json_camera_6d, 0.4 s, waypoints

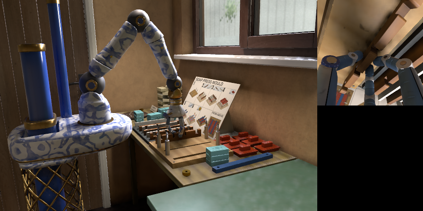R 94 138 1357, 8 97 23, -41 -17 89, 20, tips 0 -24 146, 8 10 141, -16 7 146. Base. Camera 468, -4 -98 -21
{"arm": {"position": [0.094, 0.138, 1.357], "rotation": [-0.907, 0.167, -0.388, -0.414, -0.174, 0.893], "gripper": 0.020, "thumb": [0.000, -0.024, 0.146], "index": [0.008, 0.010, 0.141], "middle": [-0.016, 0.007, 0.146]}, "base": [0.000, 0.000, 0.000]}

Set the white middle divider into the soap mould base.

{"arm": {"position": [0.094, 0.135, 1.357], "rotation": [-0.927, 0.157, -0.341, -0.367, -0.178, 0.913], "gripper": 0.032, "thumb": [0.000, -0.024, 0.146], "index": [0.020, 0.012, 0.146], "middle": [-0.022, 0.011, 0.147]}, "base": [0.000, 0.000, 0.000]}
